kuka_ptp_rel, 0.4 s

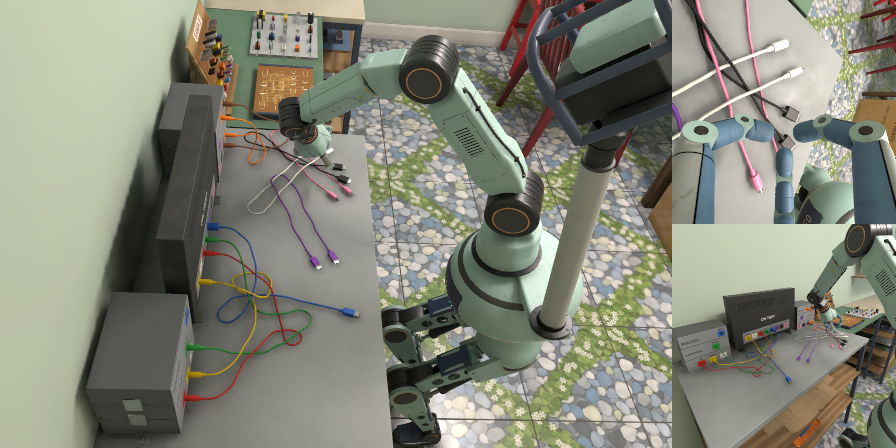R joints 21 26 98 145 -60 2, 374 -298 77, -33 -48 -82, -94 10 32, 22, tips 0 -20 133, 16 9 133, -16 10 132. Torso joints 171. Base. Camera 481 931 1123, -9 -68 -73, -100 4 9

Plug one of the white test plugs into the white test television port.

PTP_REL {A1 6.58, A2 7.96, A3 -10.14, A4 6.19, A5 -2.42, A6 0.95}
GRIP(22.6)
